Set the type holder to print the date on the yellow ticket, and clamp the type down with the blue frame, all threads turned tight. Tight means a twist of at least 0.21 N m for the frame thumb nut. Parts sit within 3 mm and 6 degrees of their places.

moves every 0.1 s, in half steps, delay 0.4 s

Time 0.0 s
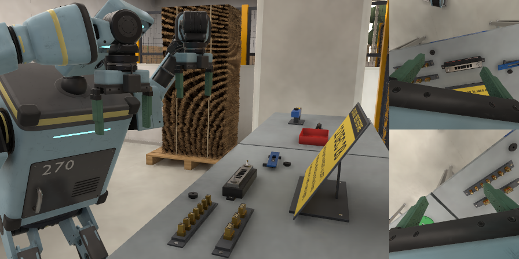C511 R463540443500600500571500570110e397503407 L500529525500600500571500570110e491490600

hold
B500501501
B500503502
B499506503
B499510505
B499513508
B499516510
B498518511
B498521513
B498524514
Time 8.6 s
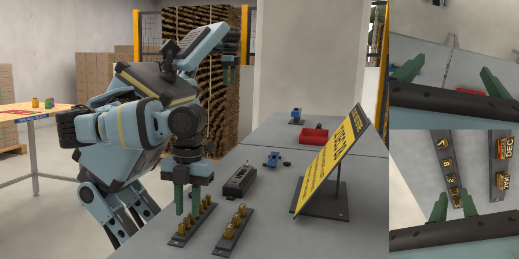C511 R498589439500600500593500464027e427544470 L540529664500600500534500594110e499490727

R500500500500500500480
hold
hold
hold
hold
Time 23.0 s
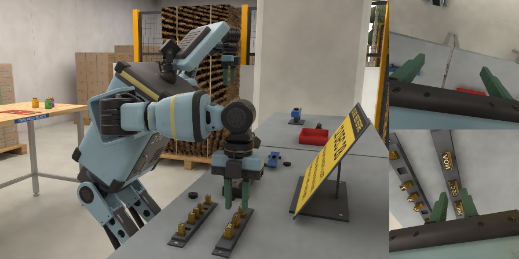C511 R526586443500600500593500464027e454537471 L540529664500600500534500594110e499490727

hold
R500500500500500500480
hold
hold
hold
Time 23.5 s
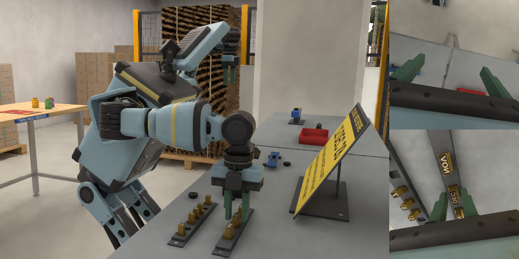C511 R526593443500600500593500464027e454539471 L540529664500600500534500594110e499490727

hold
R500500500500500500495
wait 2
R500484500
R500464500
R501436504
R502418514e504464507
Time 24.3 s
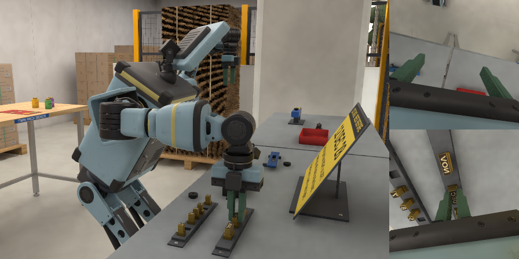C511 R526593443500600500593500464011e454539471 L540529664500600500534500594110e499490727

R507424542
R513444571
R516472591
R516490601
R517498605
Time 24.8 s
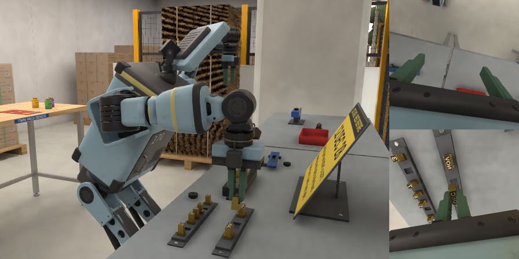C511 R526580445500600500593499464011e454534471 L540529664500600500534500594110e499490727

R518500607
R518502607e520486507
R520500606e527484509
R520498606e532482512
R518500607
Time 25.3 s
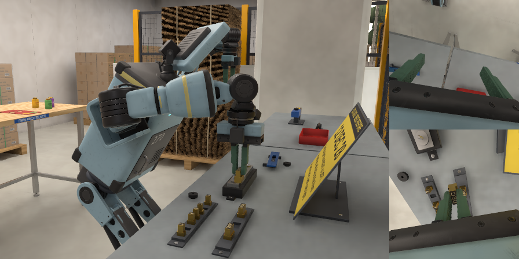C511 R531573472500600499593499464011e454531472 L540529664500600500534500594110e499490727

R517500605
R518504601
R515512581
R510520560e528494513
R503528528e512500505
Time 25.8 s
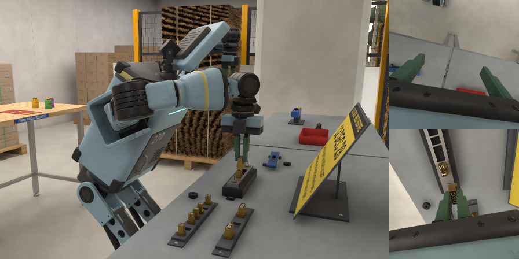C511 R536573501500600499593500464011e462527475 L540529664500600500534500594110e499490727

R501530504
R499528496
R499520496
R499510498
hold
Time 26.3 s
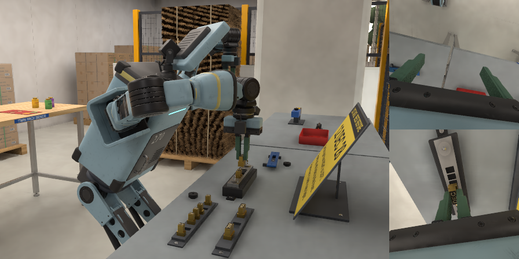C511 R538578517500600499593500464011e471525479 L540529664500600500534500594110e499490727

hold
R500504500
R498510501
R498514501
R500516500
R500516500
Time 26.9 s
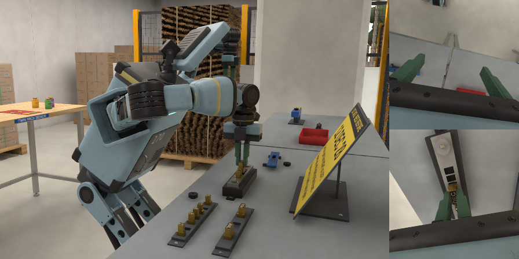C511 R538582517500600500593500464011e471527478 L540529664500600500534500594110e499490727

R500514500
hold
hold
hold
R500504500500500500516
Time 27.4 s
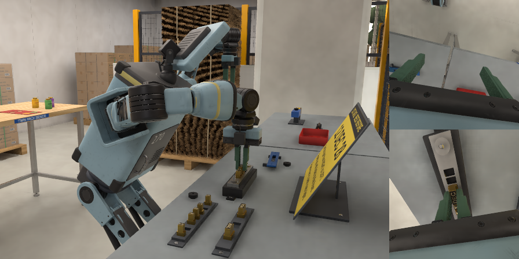C511 R538585517500600500593500464011e471529478 L540529664500600500534500594110e499490727

hold
hold
hold
hold
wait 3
R499490498
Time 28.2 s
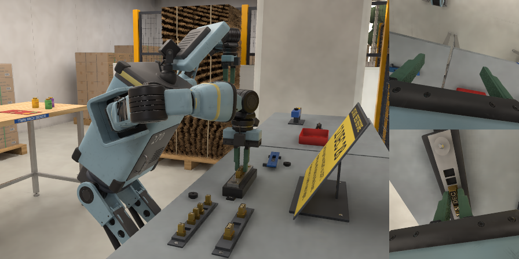C511 R538586517500600500593500464023e471529478 L540529664500600500534500594110e499490727

R499476498
R492466484
R478466456
R465476431e441500478
R454490413e429510475
R450498404e423522475
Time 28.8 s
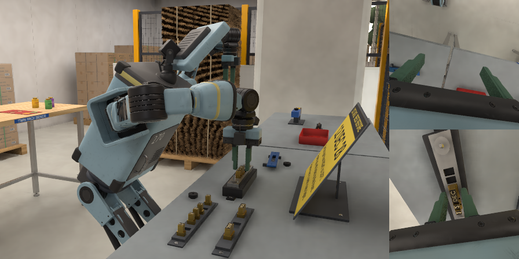C511 R538584516500600500593500464027e471529478 L540529664500600500534500594110e499490727

R449502400e426524480
R449502400e430522485
R449500402e437520490
R449498402
R449500402
